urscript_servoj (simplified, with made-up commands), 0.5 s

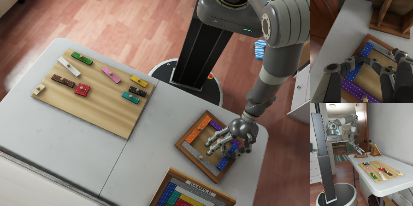R joints -10 64 22 122 54 -62 81, 551 199 61, 63 -3 -78, 3 -100 6, 8, tips 0 -18 175, 30 95 176, 0 14 178, -30 95 176. Torso joints 868. Camera 880 -147 1015, -43 -2 -90, -26 96 10
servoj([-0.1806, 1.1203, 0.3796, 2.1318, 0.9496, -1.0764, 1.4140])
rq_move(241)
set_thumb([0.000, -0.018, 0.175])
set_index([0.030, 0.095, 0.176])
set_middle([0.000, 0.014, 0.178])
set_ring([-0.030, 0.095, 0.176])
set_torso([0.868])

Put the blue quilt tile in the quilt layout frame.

servoj([-0.1891, 1.1504, 0.3768, 2.1092, 0.9459, -1.0754, 1.4174])
rq_move(255)
set_thumb([0.000, -0.012, 0.173])
set_middle([0.000, 0.003, 0.174])
